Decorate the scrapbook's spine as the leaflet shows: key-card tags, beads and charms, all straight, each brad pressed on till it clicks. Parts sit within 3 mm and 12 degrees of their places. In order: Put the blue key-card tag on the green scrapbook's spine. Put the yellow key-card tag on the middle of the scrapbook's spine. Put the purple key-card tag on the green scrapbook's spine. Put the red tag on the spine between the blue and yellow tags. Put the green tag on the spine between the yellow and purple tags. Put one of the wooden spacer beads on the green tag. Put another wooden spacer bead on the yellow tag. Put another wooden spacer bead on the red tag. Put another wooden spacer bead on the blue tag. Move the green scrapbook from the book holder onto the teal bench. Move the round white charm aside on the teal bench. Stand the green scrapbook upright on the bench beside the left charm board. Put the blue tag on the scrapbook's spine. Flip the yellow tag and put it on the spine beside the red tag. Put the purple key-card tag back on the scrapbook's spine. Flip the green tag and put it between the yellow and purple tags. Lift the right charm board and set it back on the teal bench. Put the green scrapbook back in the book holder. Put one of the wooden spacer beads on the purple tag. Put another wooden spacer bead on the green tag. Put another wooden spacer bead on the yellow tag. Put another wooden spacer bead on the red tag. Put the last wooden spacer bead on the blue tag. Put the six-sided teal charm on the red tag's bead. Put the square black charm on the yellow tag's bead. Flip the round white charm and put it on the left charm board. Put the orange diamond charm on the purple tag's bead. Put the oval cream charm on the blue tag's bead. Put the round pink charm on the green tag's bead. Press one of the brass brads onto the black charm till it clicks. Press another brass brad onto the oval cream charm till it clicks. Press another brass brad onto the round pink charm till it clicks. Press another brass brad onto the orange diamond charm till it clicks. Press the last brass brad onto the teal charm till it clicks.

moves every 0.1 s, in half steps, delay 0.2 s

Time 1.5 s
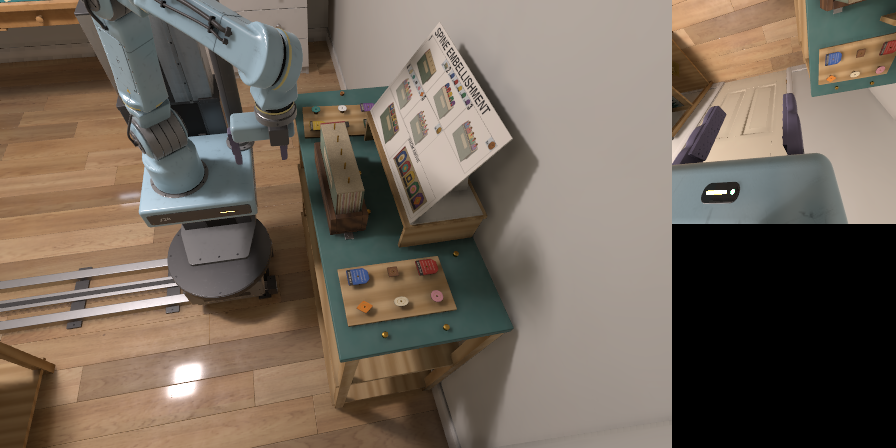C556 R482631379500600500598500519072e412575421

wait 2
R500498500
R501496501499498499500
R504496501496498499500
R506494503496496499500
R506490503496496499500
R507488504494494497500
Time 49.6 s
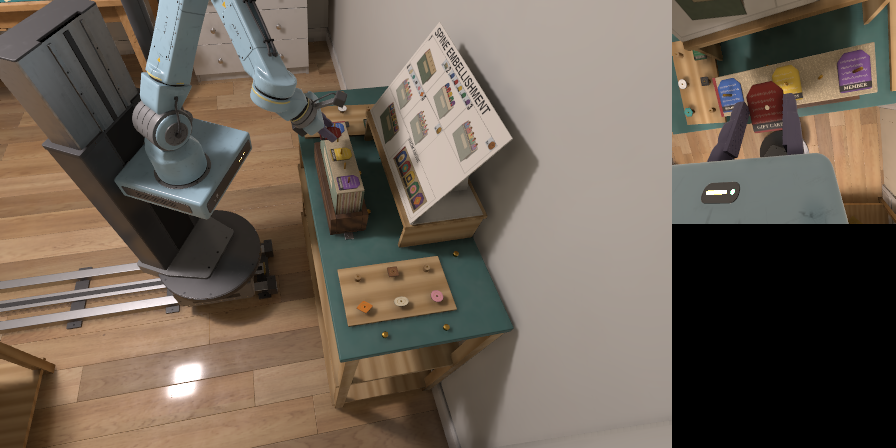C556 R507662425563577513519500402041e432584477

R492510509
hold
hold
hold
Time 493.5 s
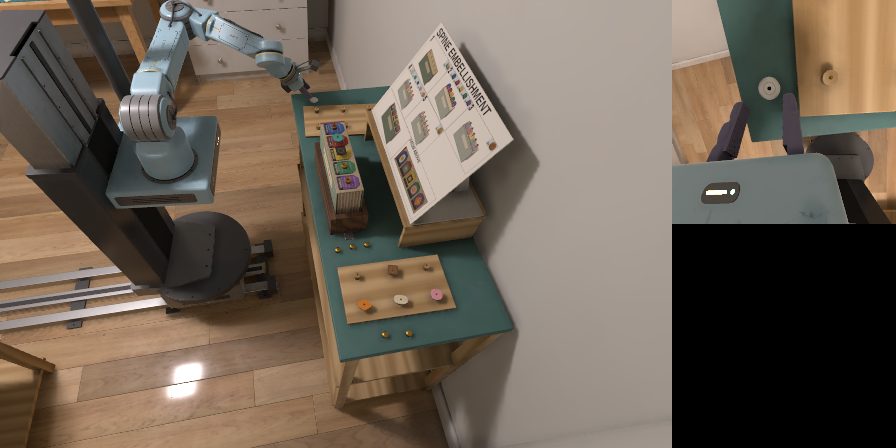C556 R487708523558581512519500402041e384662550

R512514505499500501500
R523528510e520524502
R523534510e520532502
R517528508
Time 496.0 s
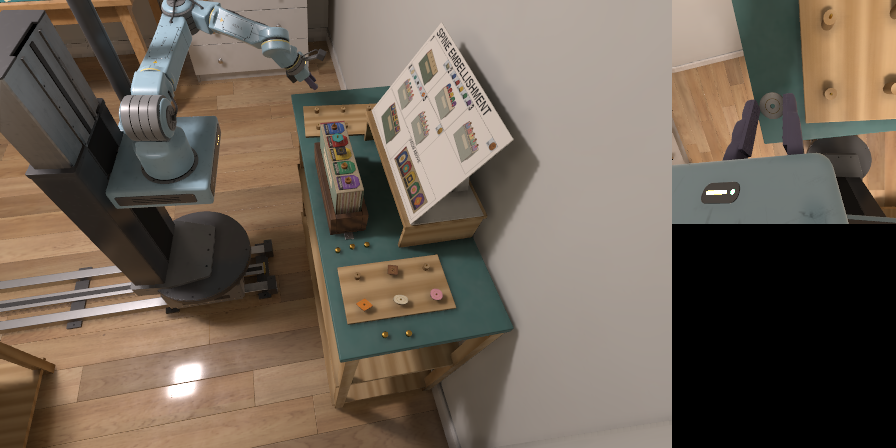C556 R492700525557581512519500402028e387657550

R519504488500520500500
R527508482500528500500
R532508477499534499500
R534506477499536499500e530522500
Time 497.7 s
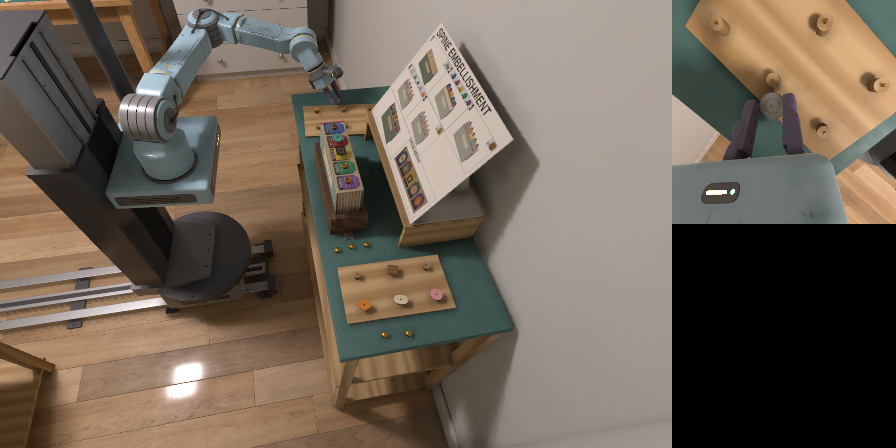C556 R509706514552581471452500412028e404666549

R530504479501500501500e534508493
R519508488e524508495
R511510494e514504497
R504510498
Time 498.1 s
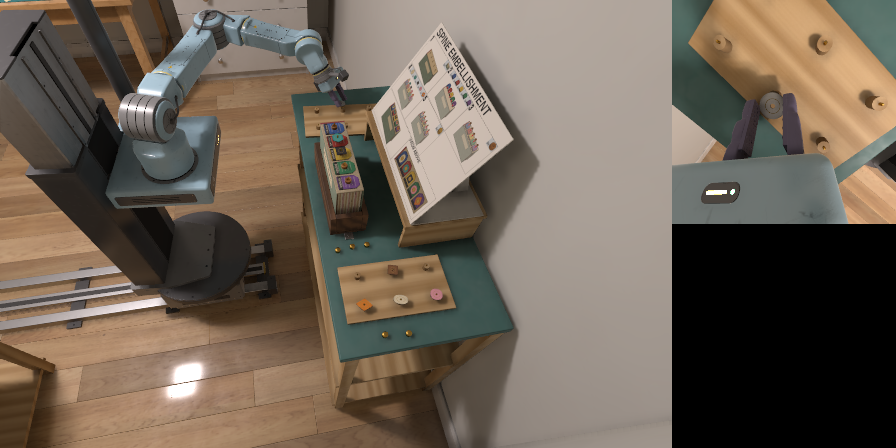C556 R514706510551581472452500412028e409667548

R500508500
R500506500
R500506500
R500506500
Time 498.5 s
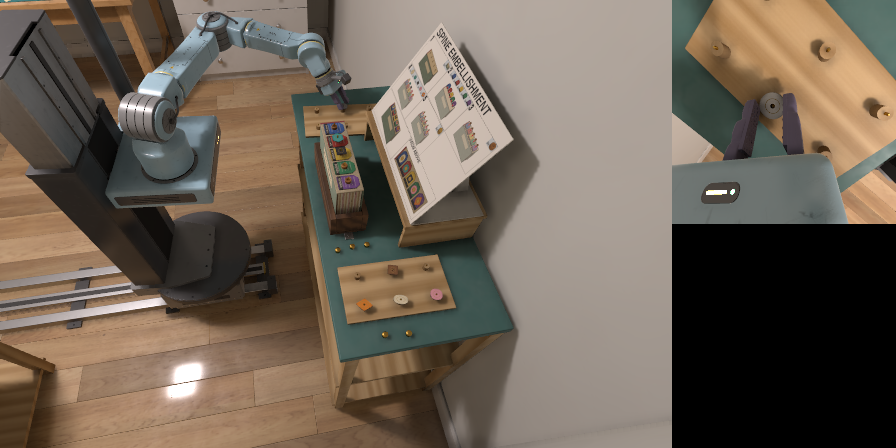C556 R515708510551581472452500412028e411668547

hold
hold
hold
R499500501500500500510
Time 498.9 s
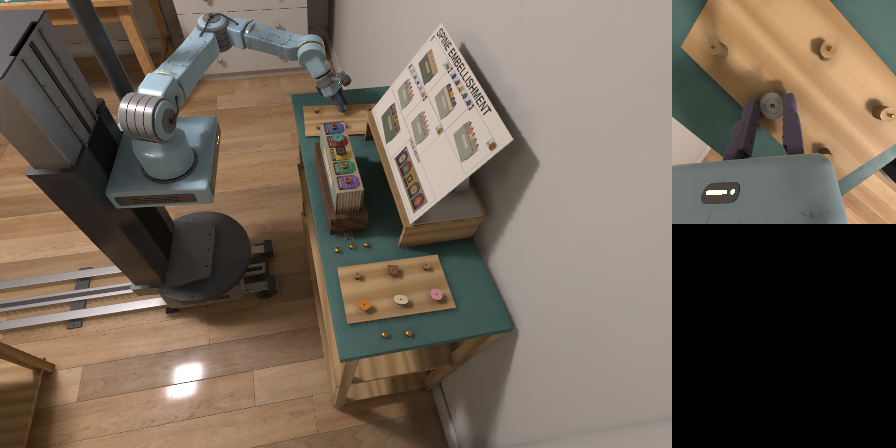C556 R515709509551581472452500412028e411669547

R499500501500500500507
R500500500
hold
R500494497
R498480496
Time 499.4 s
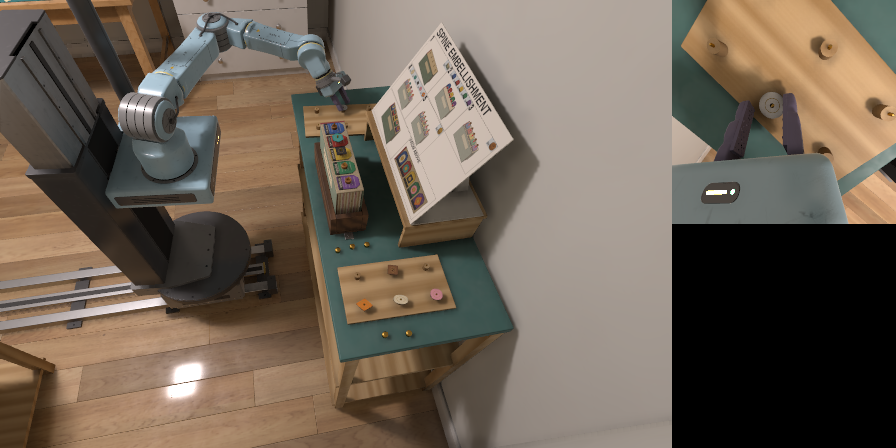C556 R515709510551581472452500412035e411669547

R497468494
R496466496
R497458494500494500500
R497442494499486499500e494464497
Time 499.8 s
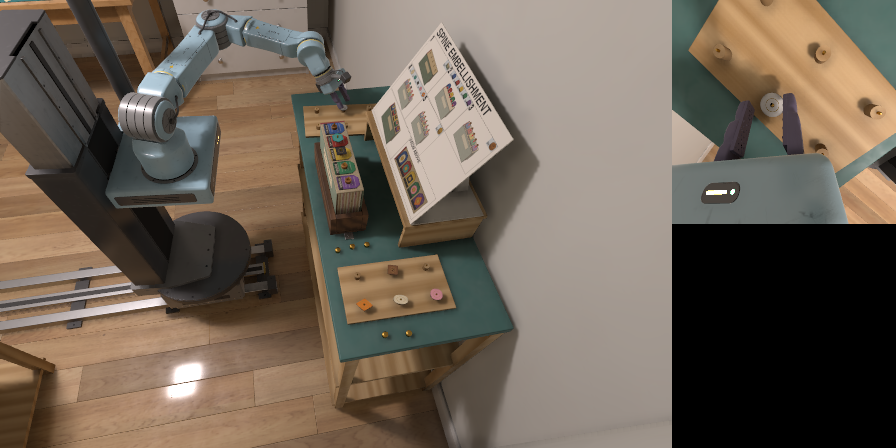C556 R515705509551581472452500412035e410666547

R494428492500482497500e494454495
R494414492501476499500e491440492
R495406485501472499500
R496406478499472499500
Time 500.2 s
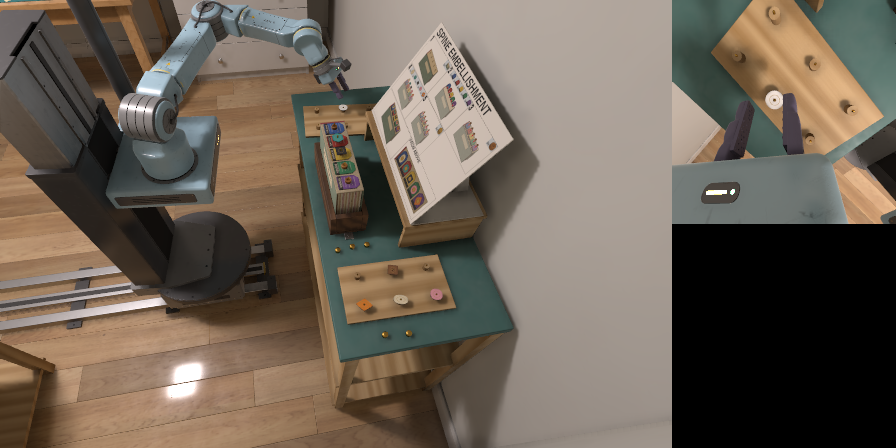C556 R514693508555580476460500408035e409658547

R500414462499470499500
R506428443501468499500e526428469
R511442423501468499500
R516460412500470497500
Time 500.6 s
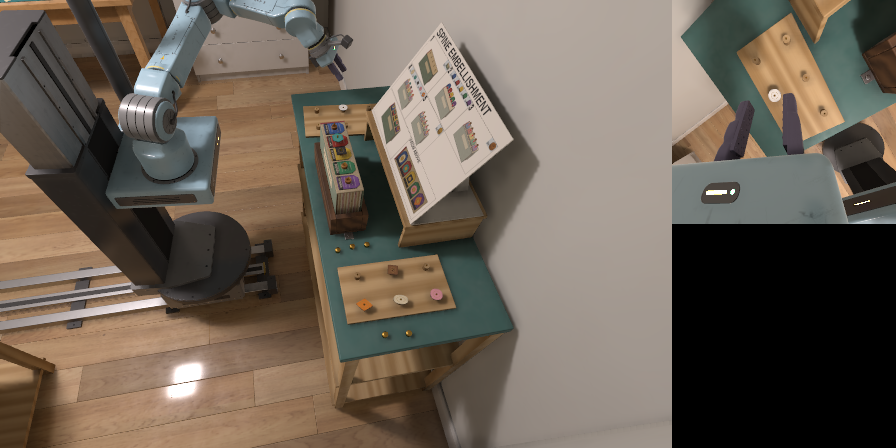C556 R513673502559580489481500402035e409641543

R518474403500472497500
R521482400500474497500e572450439
R521484400501474499500e575456433
R521484397500474500500
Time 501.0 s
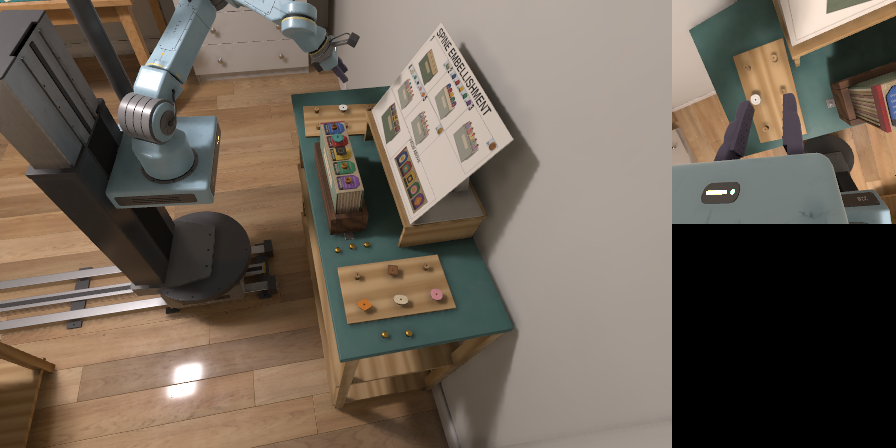C556 R516664484562579503504501400035e420626532

R519486399500474500500
R518486400500474497500
R518484400500476497500e565466405
R517486404501476499500e562474405
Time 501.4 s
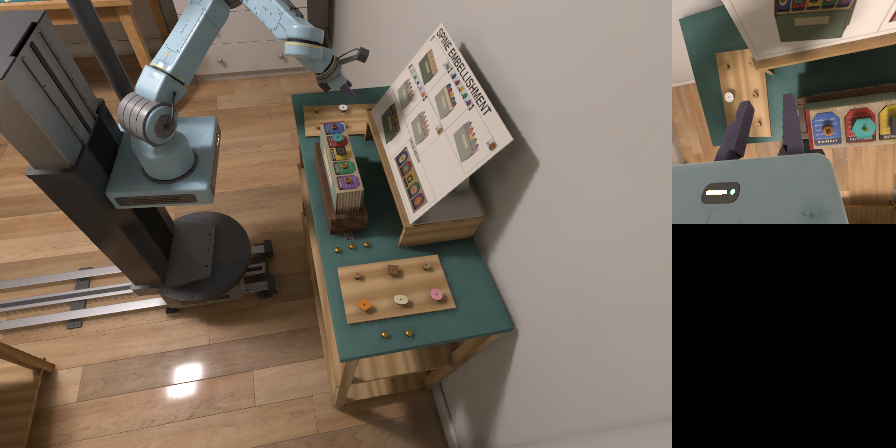C556 R520660462560578515524501403035e436616516

R516488414501478499500
R515490427500482500500
R510492447500486500500
R507494463500490500500
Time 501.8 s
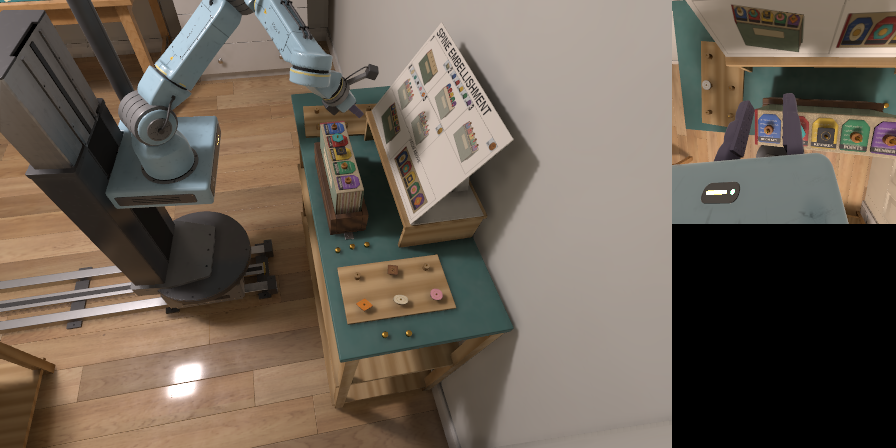C556 R524657441558577527541501409035e449609495

R503496479
R502498491
R500500500
hold
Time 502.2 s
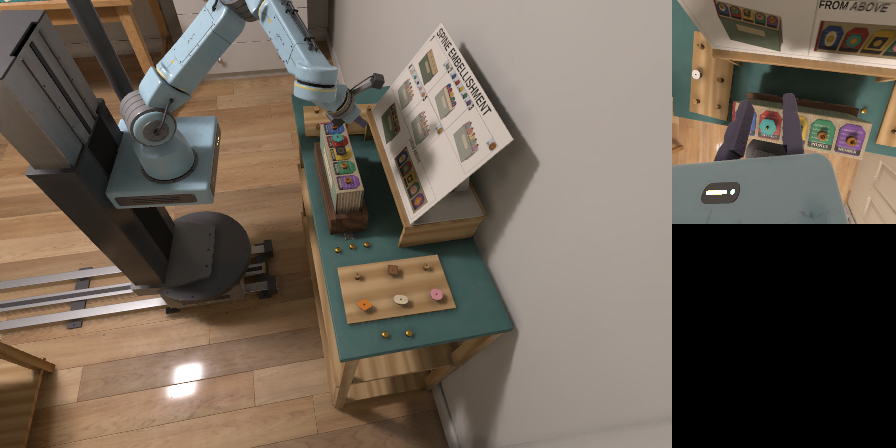C556 R526656432556577531548500412035e454607485

hold
B501500496
B503500484
B506501468
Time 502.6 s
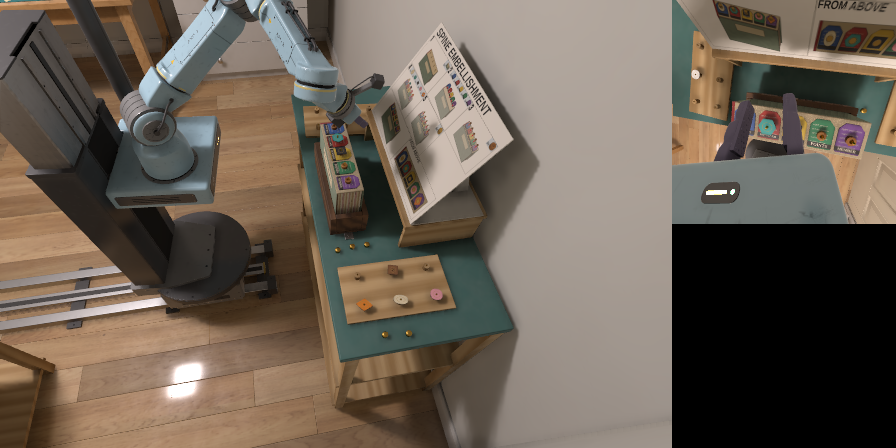C556 R526656432556577531548500412035e454607484

B510502453
B512501442
B513502435
B513504432
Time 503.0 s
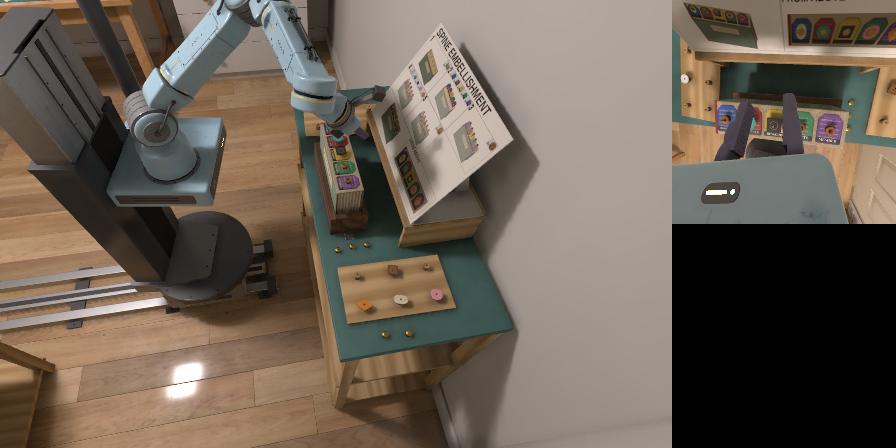C556 R526656419558577526540500408035e459607478

B513504435
B511503444
B509503454
R500500500 B506503469
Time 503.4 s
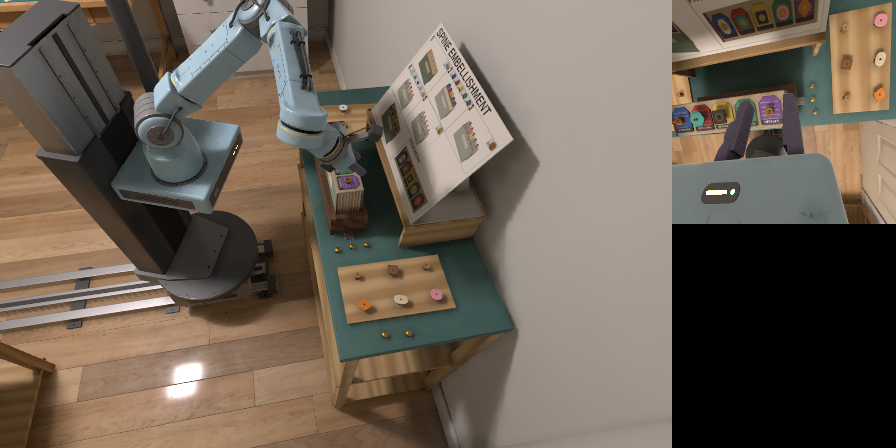C556 R523656390562577514521501402035e469607461

B503502486
hold
hold
hold
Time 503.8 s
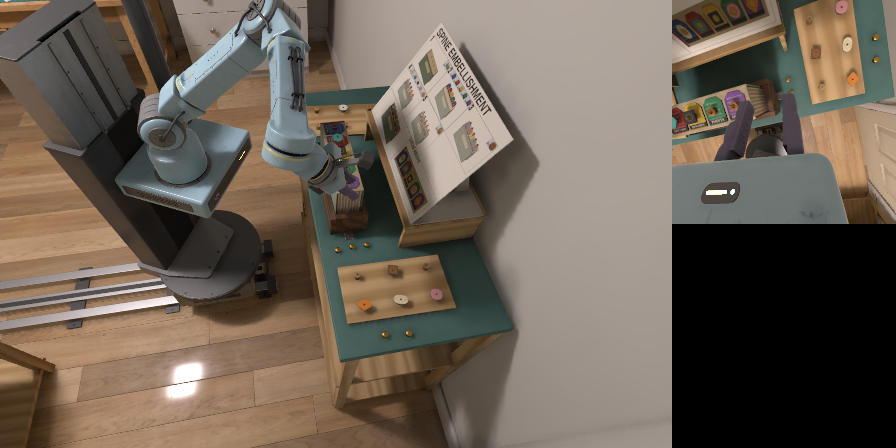C556 R520656376563577508511501401035e473607452

hold
hold
Re510512504
Re522528506
Re526534507
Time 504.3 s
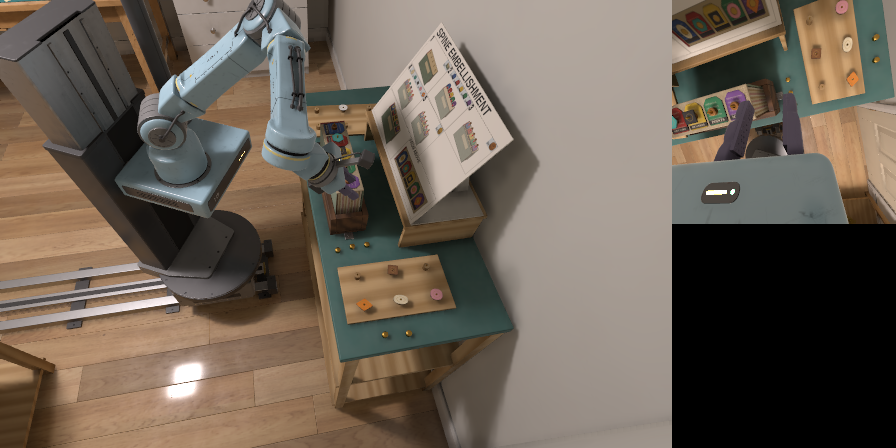C556 R520656376563577507511500401035e472607452

Re527536506
Re524534503
hold
hold
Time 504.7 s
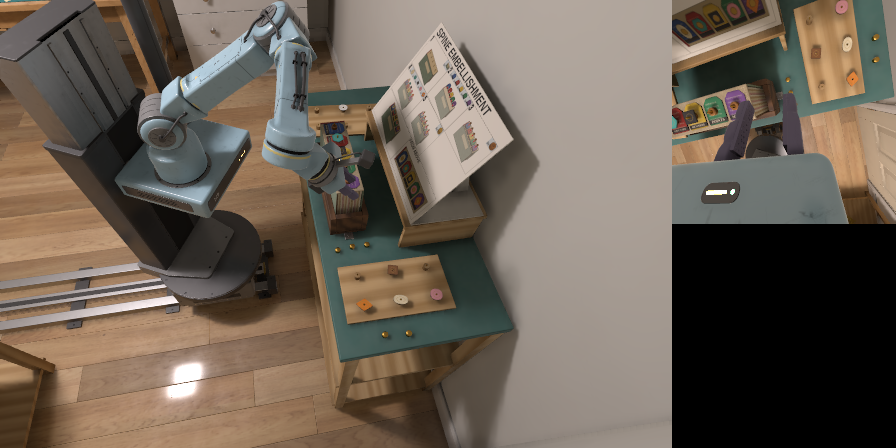C556 R520656376563577507511500401035e478614453

hold
R501486496
R502472486
R505476462500496500500
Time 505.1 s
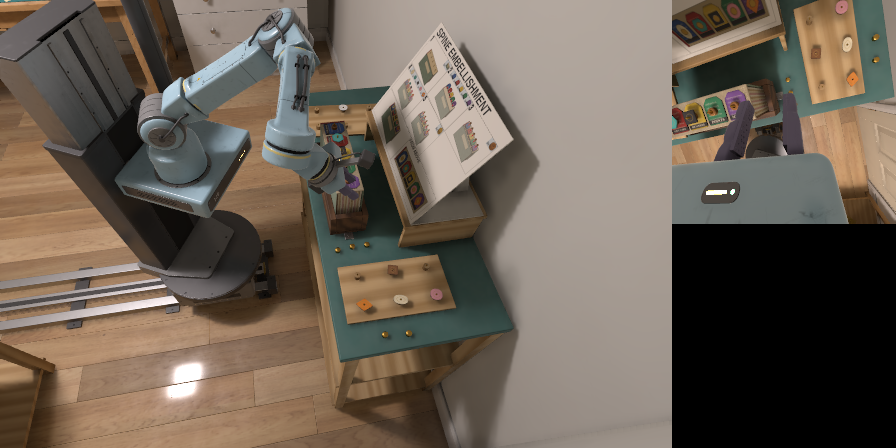C556 R520656376563577507511501401035e479616454

R511486437500492500500
R515494416500488500500e501506404
R514502410500486500500e499516391
R514522407500484500500e498526387
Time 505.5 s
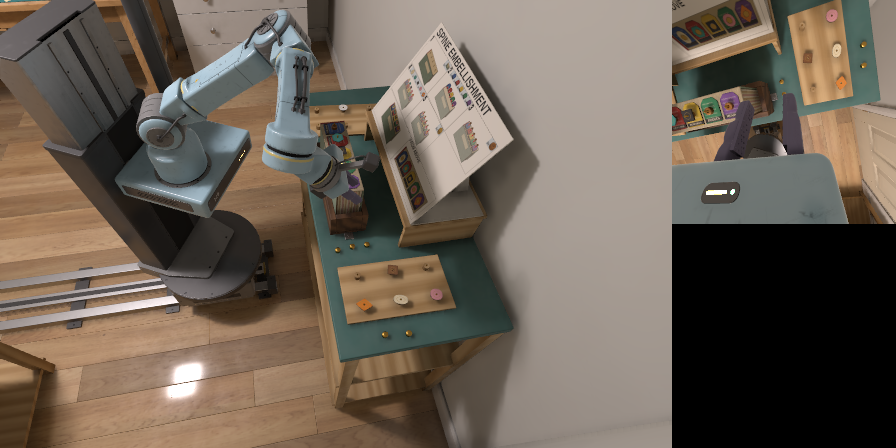C556 R521651368563577509514501401035e478614444

R513538414501482499500e495534393
R511558432500480497500
R509576443499480499500
R508586456500480500500
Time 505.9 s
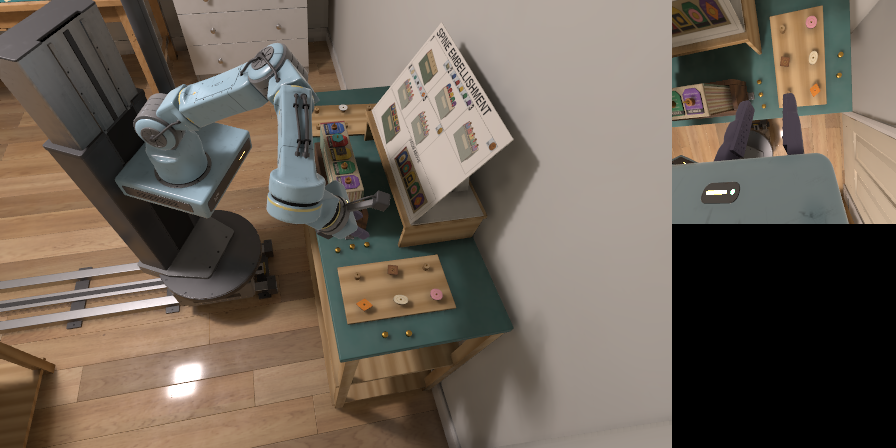C556 R524655349561577517526501403035e478619420

R505588464500482500500
R506594470500482497500
R505594477500482497500
R502592477500486500500e505568459
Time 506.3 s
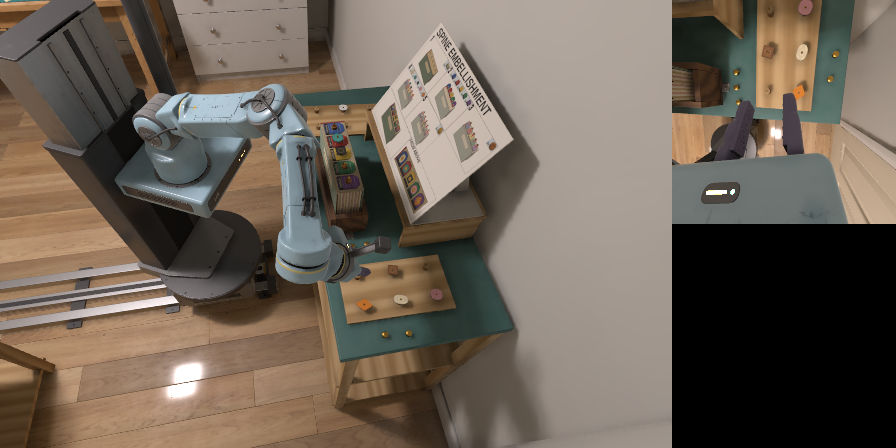C556 R526673338558577526540500408035e478631405

R502586477500488500500e503568462
R503574481500490500500
R502554486500494500500
R501538490
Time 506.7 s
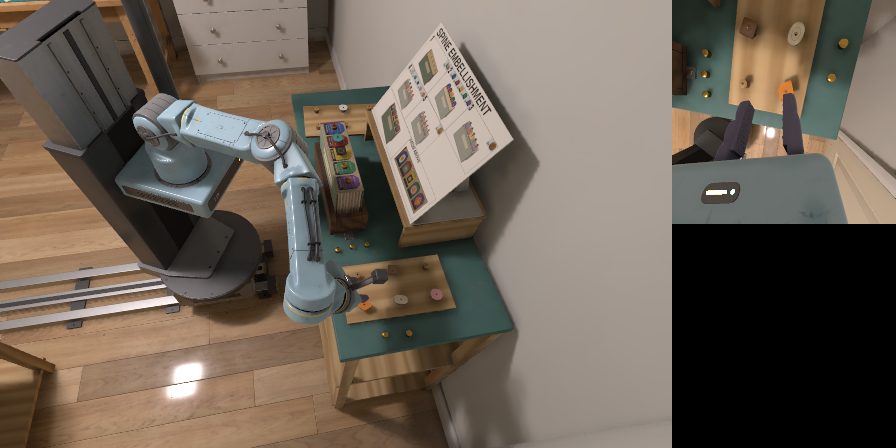C556 R527693333555576533551500414035e479646395

R500526494
R500512497
hold
hold
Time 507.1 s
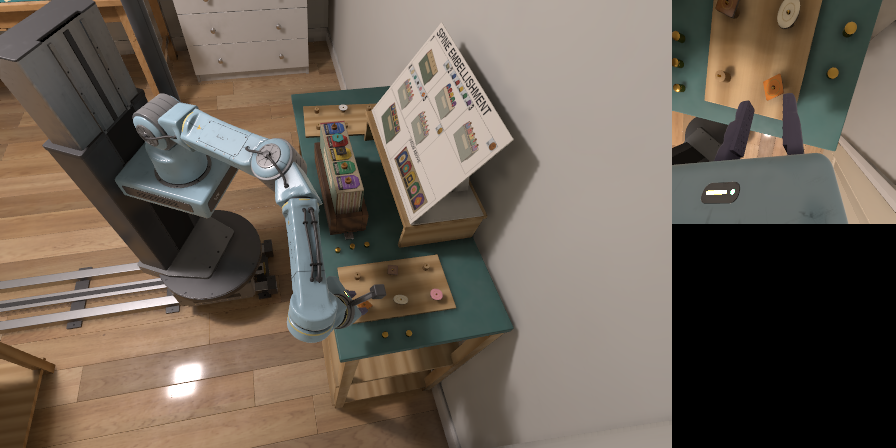C556 R527702331554576534553500415035e478652391

R500500500
R501502501
R513514509500498500500
R523526516
R523530516
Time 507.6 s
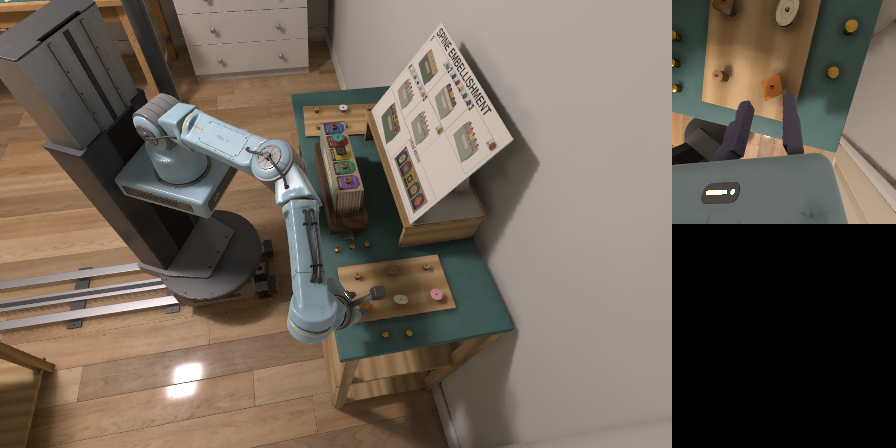C556 R528703331555576534553500415035e478653391

R516528512
R506520508
R499508507
R497500506
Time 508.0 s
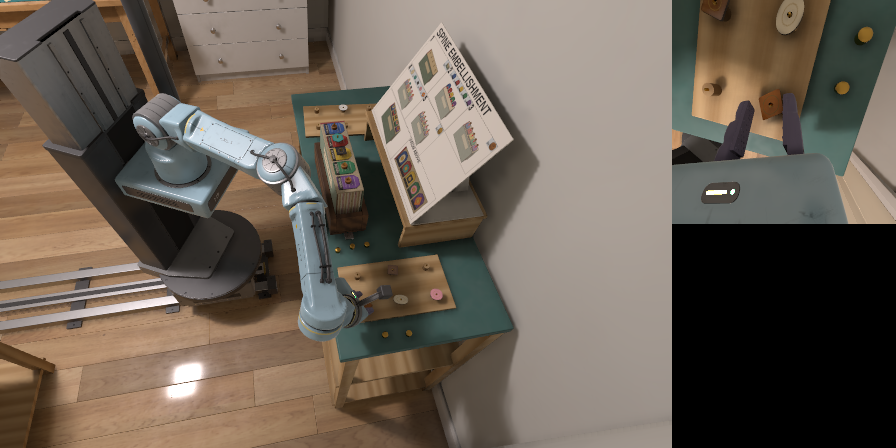C556 R532710334554577535554500416035e480657393

R499500501
hold
R500500500500498500484
hold
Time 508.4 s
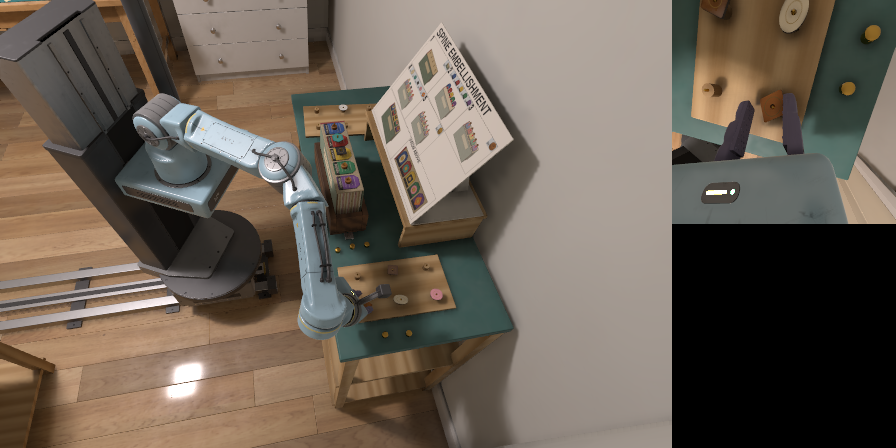C556 R531710335554576535554500416035e481657394

hold
hold
hold
hold
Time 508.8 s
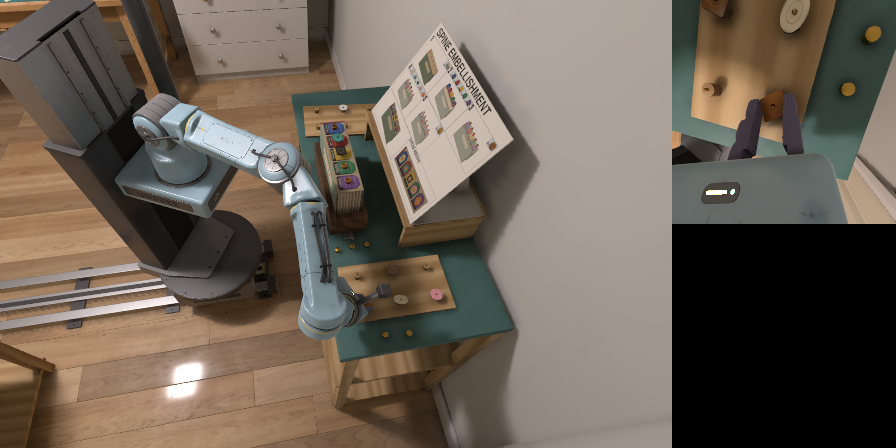C556 R531710335554576535555500416024e481657394

R500500500500500500490
hold
R500496500
R499484501
R497466506
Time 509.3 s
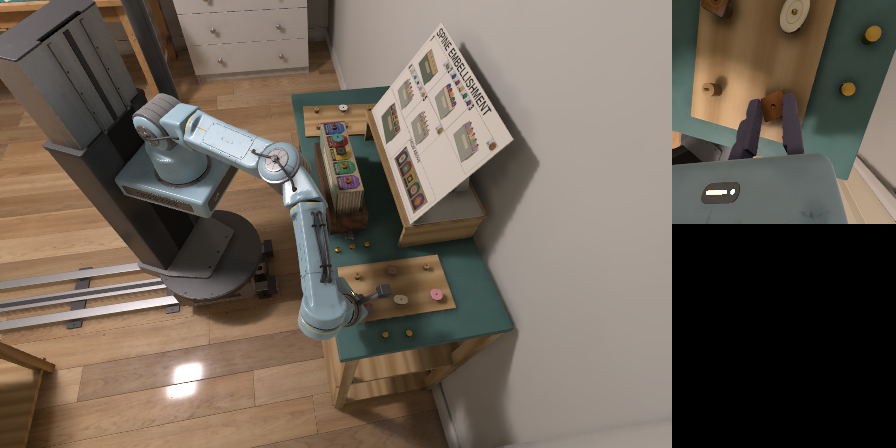C556 R531710335554576535555500416024e481657394

R496446516500498500500
R494432527499496501500
R492418536499494501500
R490412540500490500500e499438534
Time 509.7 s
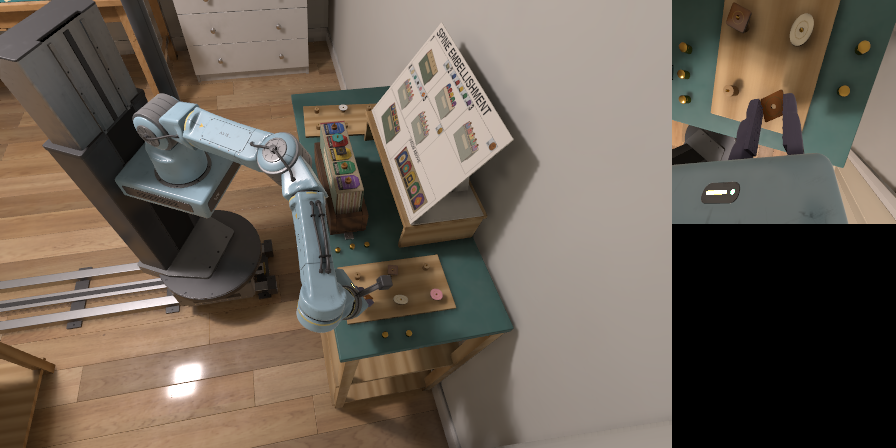C556 R531701337554576536555500417024e481652396

R489410544500488500500e495436536
R488414549500488500500e492436539
R486420557501488501500e491436546
R482428570501488501500e493436558
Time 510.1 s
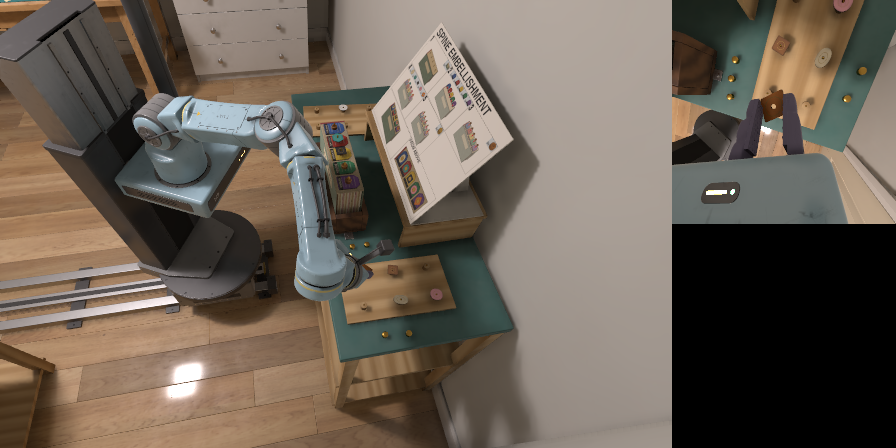C556 R529682346551577539561499421024e481638404

R480444582500488500500e498444571
R479458589500486500500e498450579
R477476596500486500500e501460585
R476490597501488501500e503470589
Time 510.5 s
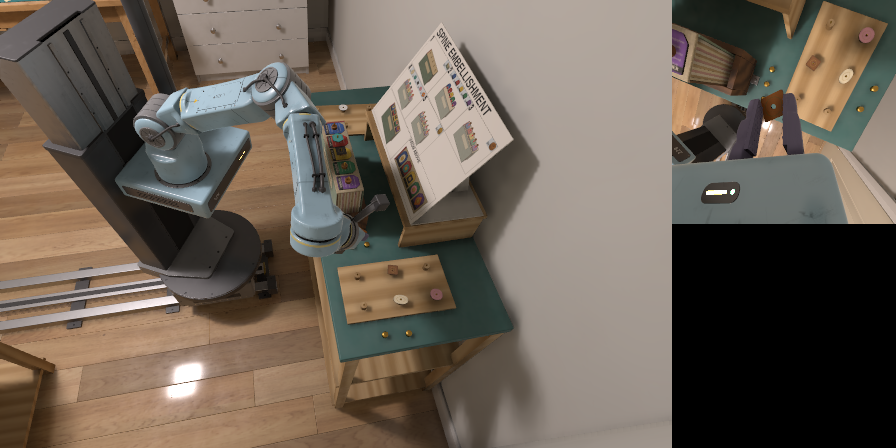C556 R524668362547577543568499427024e479625417

R476498595501490501500
R477502590500492500500
R481506577500494500500
R484508562
